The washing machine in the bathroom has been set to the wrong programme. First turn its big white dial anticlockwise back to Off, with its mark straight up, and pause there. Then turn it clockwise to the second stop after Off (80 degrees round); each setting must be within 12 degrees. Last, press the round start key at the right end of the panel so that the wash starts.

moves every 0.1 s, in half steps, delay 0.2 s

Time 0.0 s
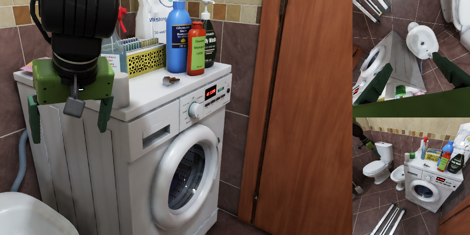C524 R452563371474592530414493449104e501395342

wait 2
R501502499499502501500
R504504498497506500500
R508506497494510500500
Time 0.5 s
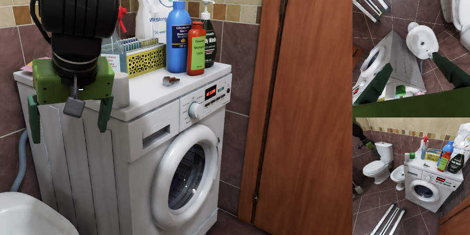C524 R452563371474592530414492450104e501395342

R513508495492512500500
R515510495492516500500
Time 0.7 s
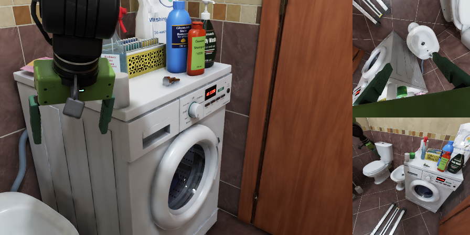C524 R453564371475592529412491453104e501395342

R518514492489520500500
R521516489486524500500
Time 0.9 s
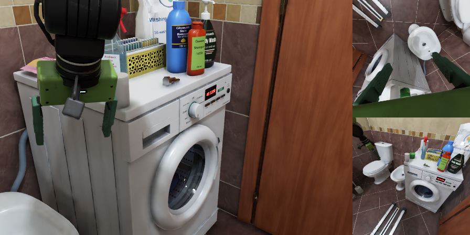C524 R454565370477593528410490459104e501395343

R524518489486530500500
R526520486484532499500
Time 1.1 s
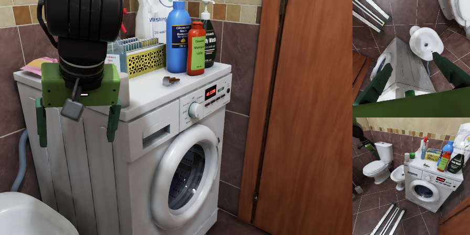C524 R456567369479595525406487467104e501396344

R526520484483536501500
R529520483480540501500
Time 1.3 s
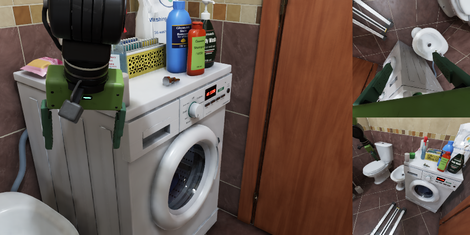C524 R459569368482596522403486480104e500397344

R529522481479542502500
R529522478477546501500
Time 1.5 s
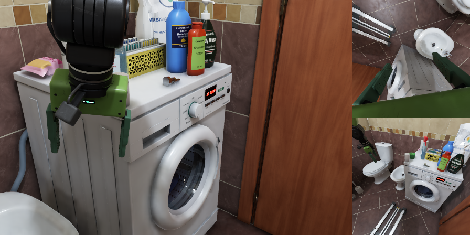C524 R462571366484597518401485496104e500398345

R530522476476550499500
R529520475476552499500
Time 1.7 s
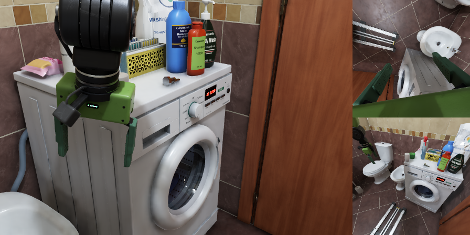C524 R465573364486598514402484509104e500398346

R526520472476554499500
R525520471476558499500
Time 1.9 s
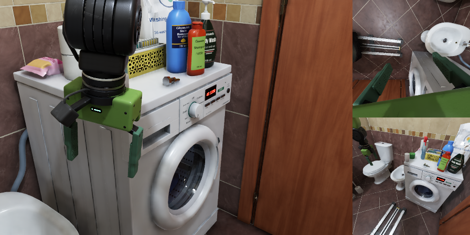C524 R468576361488599506407487535104e500400349

R522520471474562498500
R519518471474564498500
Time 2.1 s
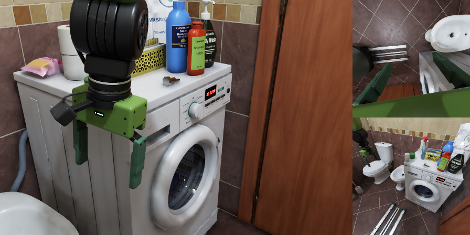C524 R471578358489599499417491555104e500401350

R516514471472566498500
R512512473472566498500
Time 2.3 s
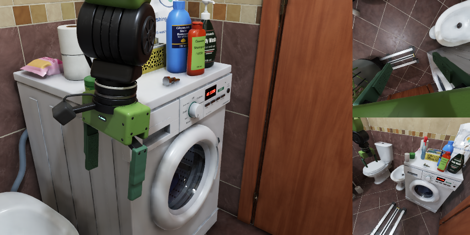C524 R473580355489599492433498574104e500403352

R508512474473568497500
R503510476472570495500
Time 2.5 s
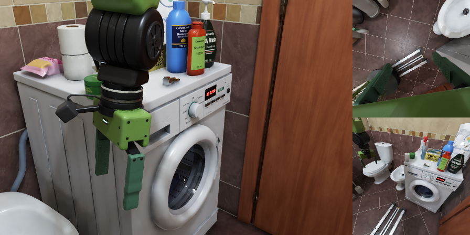C524 R474581352487598485454507588104e500405355

R499508480470572497500
R494506486470572497500
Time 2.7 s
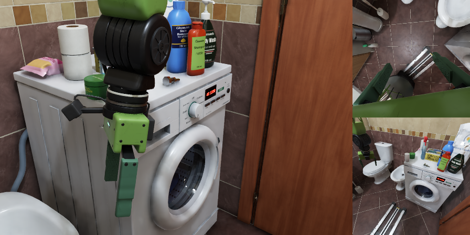C524 R475582349484596479479517596104e499406356

R490506488470572497500
R488504492470572497500
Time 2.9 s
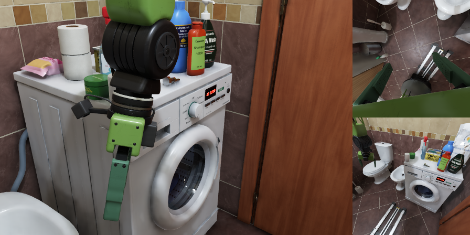C524 R474583347479594474506528596104e500408359

R487502499470574497500
R485500505470574497500
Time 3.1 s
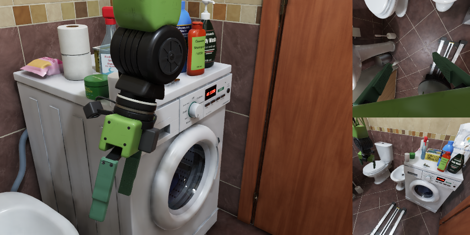C524 R473583346473591470532538587104e500410361

R482500510470572500500
R482500516470570500500
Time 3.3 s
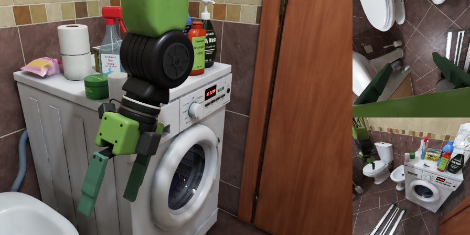C524 R472583346467589469550544574104e500411362

R482500522470570500500
R484498526470570500500
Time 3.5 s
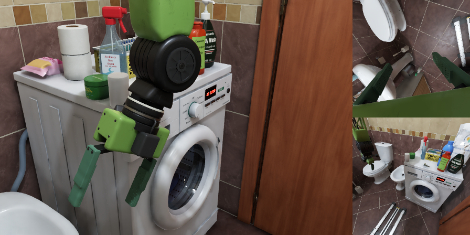C524 R469583348457585470572552546104e500414366

R484498532470568502500
R486498536472564504500
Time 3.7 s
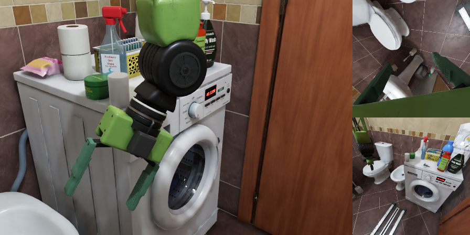C524 R467583351450582472581556520104e500415368

R487500540472562504500
R493498543472562504500
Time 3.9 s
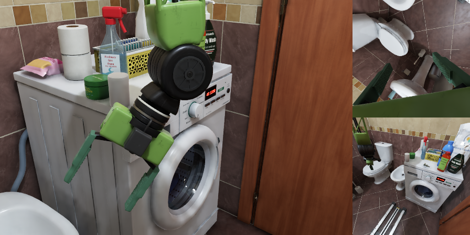C524 R466583355443579477582557493104e500417370

R494498547473560505500
R496496548476556508500
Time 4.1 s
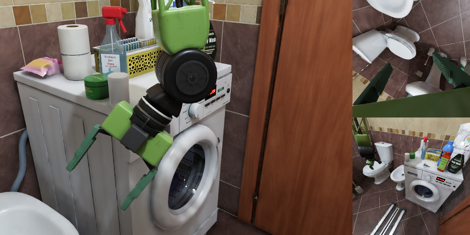C524 R465583360437576482577556468104e501419373

R499496548478554509500
R502496548478552509500
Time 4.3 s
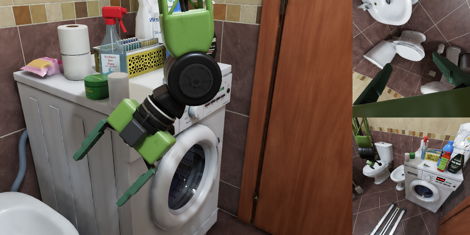C524 R464582365433573489566553447104e501421375

R504498548480550509500
R507498548480546509500
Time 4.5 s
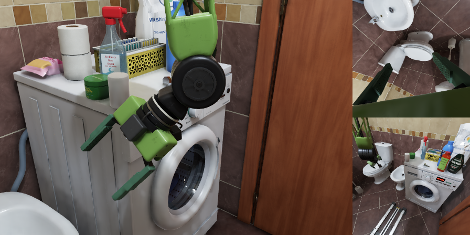C524 R464582370429570497552550431104e502422377

R510498545482542510500
R510496545485540510500
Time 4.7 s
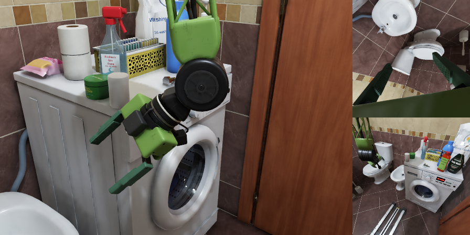C524 R465582374427569503541547422104e502423377

R511496541488536510500
R511496538488534510500
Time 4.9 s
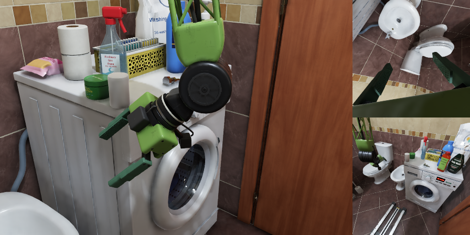C524 R466581381425566511523541412104e502425380

R513496536489530509500
R512496531490526507500
